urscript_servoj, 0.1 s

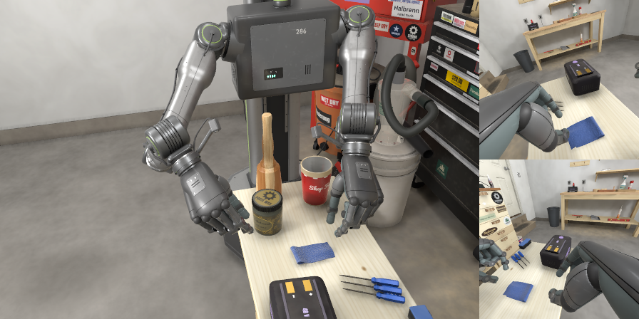R joints 47 33 85 56 -84 31, 789 -273 137, 0 57 -82, 100 0 0, 15, tips 18 32 148, 18 79 150, 8 52 88, -12 48 79, -25 46 71. L joints 57 -11 77 -1 -89 34, 794 -68 88, 2 -34 -94, -100 -7 0, 13, tips 18 -34 148, 18 -78 149, 7 -52 88, -12 -48 79, -25 -46 71. Torso joints 500. Camera 1426 -353 714, -83 10 -55, 16 98 -6
servoj([0.8236, 0.5798, 1.4843, 0.9696, -1.4702, 0.5438]) # right
rq_move(221) # right
set_thumb([0.018, 0.032, 0.148]) # right
set_index([0.018, 0.079, 0.150]) # right
set_middle([0.008, 0.052, 0.088]) # right
set_ring([-0.012, 0.048, 0.079]) # right
set_little([-0.025, 0.046, 0.071]) # right
servoj([1.0020, -0.1841, 1.3452, -0.0122, -1.5548, 0.5898]) # left
rq_move(225) # left
set_thumb([0.018, -0.034, 0.148]) # left
set_index([0.018, -0.078, 0.149]) # left
set_middle([0.007, -0.052, 0.088]) # left
set_ring([-0.012, -0.048, 0.079]) # left
set_little([-0.025, -0.046, 0.071]) # left
set_torso([0.500])

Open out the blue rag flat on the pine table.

servoj([0.8245, 0.5812, 1.4821, 0.9708, -1.4706, 0.5425]) # right
rq_move(220) # right
set_thumb([0.017, 0.032, 0.148]) # right
set_index([0.018, 0.080, 0.149]) # right
set_middle([0.007, 0.052, 0.089]) # right
servoj([1.0038, -0.1827, 1.3438, -0.0106, -1.5554, 0.5903]) # left
rq_move(226) # left
set_thumb([0.018, -0.033, 0.148]) # left
set_index([0.018, -0.078, 0.150]) # left
set_ring([-0.012, -0.047, 0.079]) # left
set_torso([0.474])
